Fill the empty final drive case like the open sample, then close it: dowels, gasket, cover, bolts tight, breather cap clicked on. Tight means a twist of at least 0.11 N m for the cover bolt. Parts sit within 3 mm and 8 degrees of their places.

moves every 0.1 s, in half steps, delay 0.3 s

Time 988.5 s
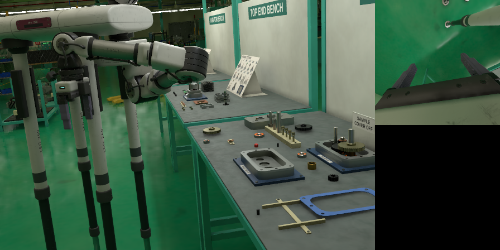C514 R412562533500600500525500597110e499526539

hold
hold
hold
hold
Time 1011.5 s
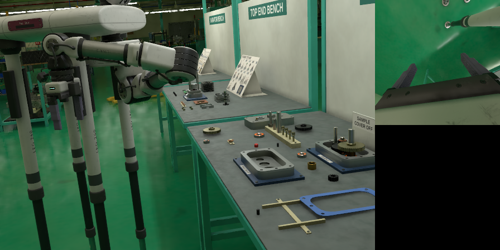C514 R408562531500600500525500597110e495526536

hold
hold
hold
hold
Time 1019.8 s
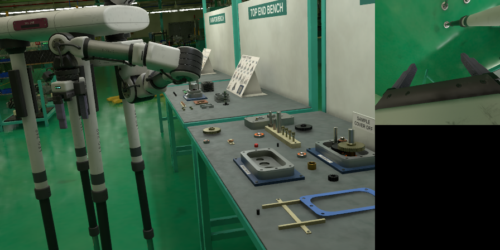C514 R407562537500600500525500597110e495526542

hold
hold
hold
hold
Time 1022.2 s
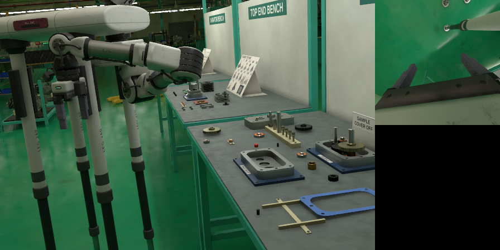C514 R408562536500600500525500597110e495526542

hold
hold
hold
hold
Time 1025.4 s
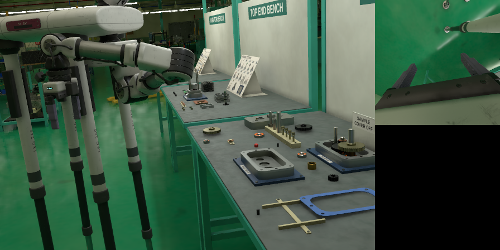C514 R402562536500600500525500597110e490526542

B516491500
B520488500
B515491500
hold
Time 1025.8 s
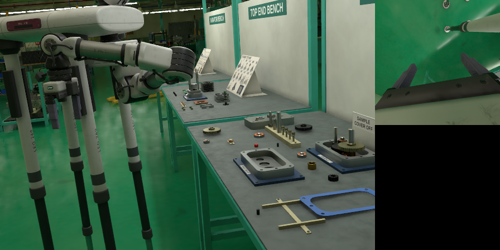C514 R404562535501600500525500597110e490526541

hold
hold
hold
hold
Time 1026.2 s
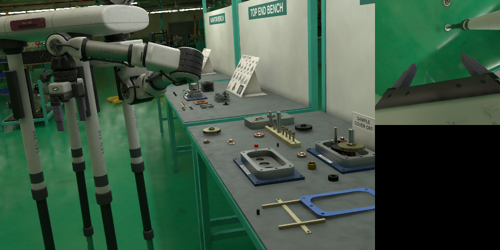C514 R408562530500600500525500597110e496526536

hold
hold
B496501500
B486505500
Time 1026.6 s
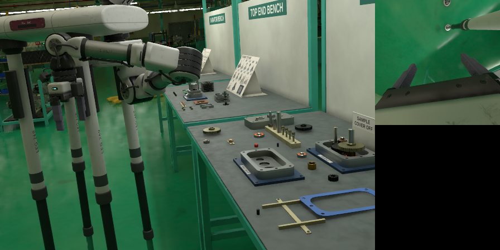C514 R408562531500600500525500597110e495526536

B478508500
B480507500
hold
hold
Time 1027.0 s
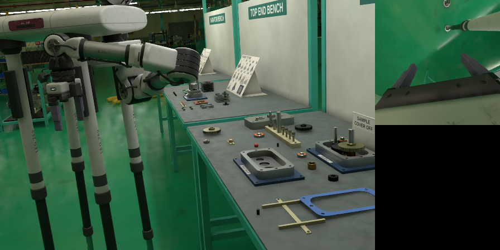C514 R404562534500600500525500597110e491526539

hold
hold
hold
hold
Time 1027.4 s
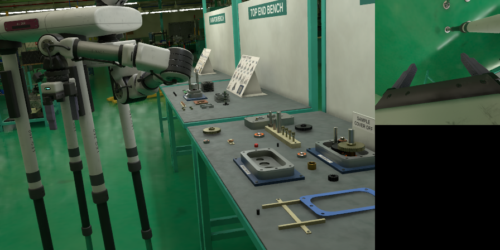C514 R402562535500600500525500597110e488526541

hold
hold
hold
B505498500
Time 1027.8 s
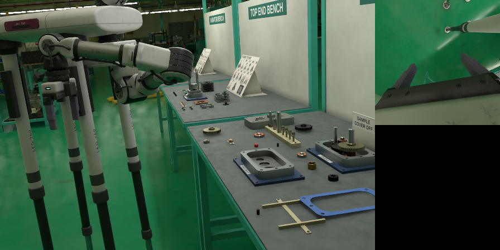C514 R402562535500600500525500597110e489526540

B515495500
B522493500
B519494500
hold
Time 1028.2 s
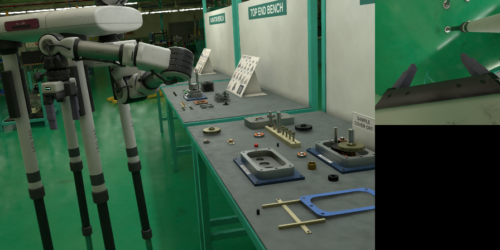C514 R402562534501600500525500597110e489526540

hold
hold
hold
hold
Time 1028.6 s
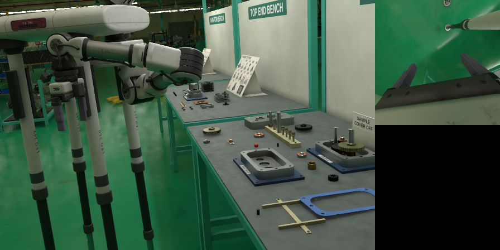C514 R409562530500600500525500597110e496526536

hold
hold
hold
hold
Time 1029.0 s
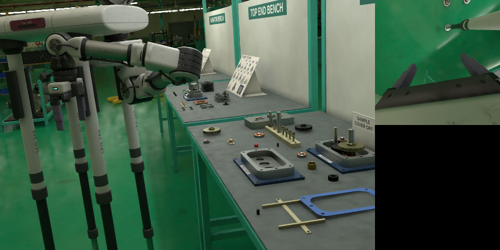C514 R408562531500600500525500597110e495526536

B505497500
B515493500
B521491500
B517492500
hold
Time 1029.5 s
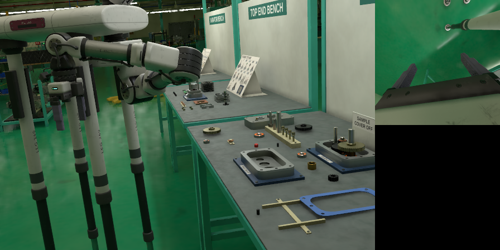C514 R409562530501600500525500597110e497526534

hold
hold
hold
hold
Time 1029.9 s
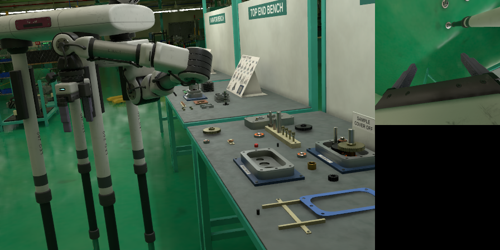C514 R415562525500600500525500597110e501526531

hold
hold
hold
hold
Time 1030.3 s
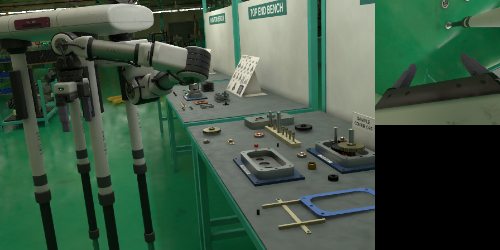C514 R414562526500600500525500597110e501526531

B493503500
B484508500
B479510500
B485507500
hold
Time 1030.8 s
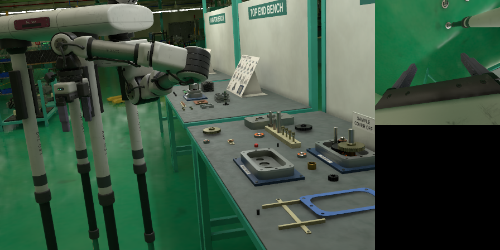C514 R413562527500600500525500597110e498526533

hold
hold
hold
hold
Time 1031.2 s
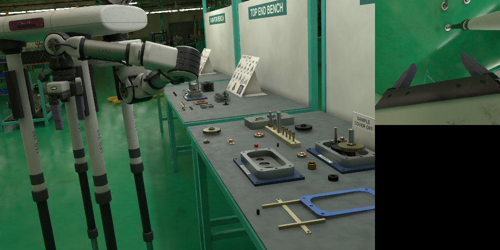C514 R407562531501600500525500597110e495526536

hold
hold
hold
B499501500
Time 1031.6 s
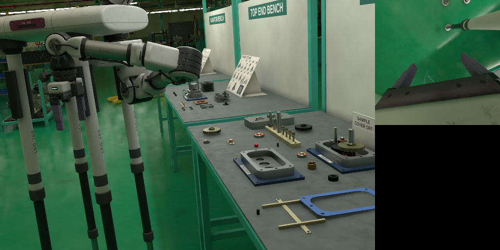C514 R408562531500600500525500597110e495526536

B491503500
B481507500
B476509500
B483507500
hold
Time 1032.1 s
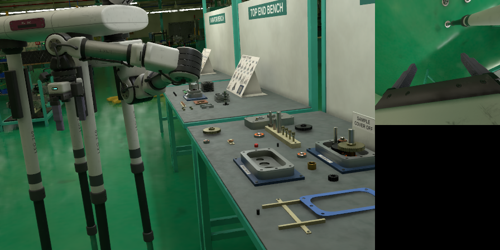C514 R407562531500600500525500597110e494526537

hold
hold
hold
hold
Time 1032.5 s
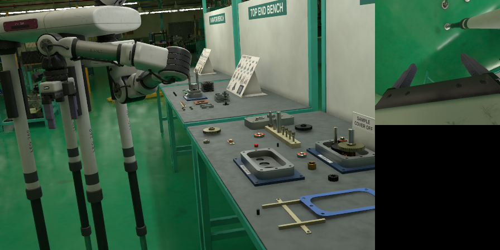C514 R401562536500600500525500597110e488526541

hold
hold
B501506500
B502515500
